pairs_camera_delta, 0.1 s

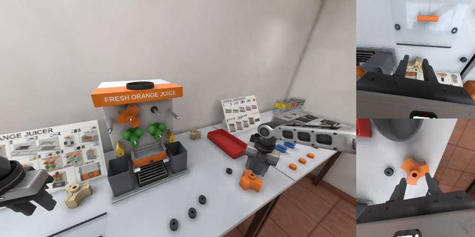R 351 233 541, 1 91 42, 78 26 -57, 50. L -368 237 317, -2 83 55, -97 12 -21, 36. Base. Camera 542, 0 -91 -42

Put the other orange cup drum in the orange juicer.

R: position x=-2 y=+9 z=+4 | L: position x=+0 y=+0 z=+0 | base forward=+0 left=+0 turn_left=+0.0
